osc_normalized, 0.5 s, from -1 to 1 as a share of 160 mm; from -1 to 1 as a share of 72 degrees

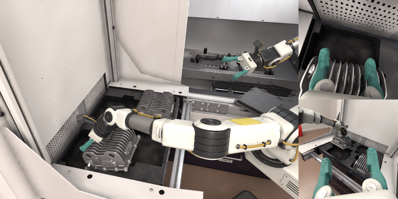R 347 102 1156, 22 97 -9, 89 -16 42, 72. L 483 662 943, 46 45 -76, 69 -72 -1, 72. Camera -132 776 1564, 68 -43 -59, -53 -85 0

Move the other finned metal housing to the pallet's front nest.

[0.002, 0.001, -0.001, 0.000, 0.000, 0.000, -1.00, -0.127, -0.117, 0.095, -0.016, 0.015, -0.019, -1.00]
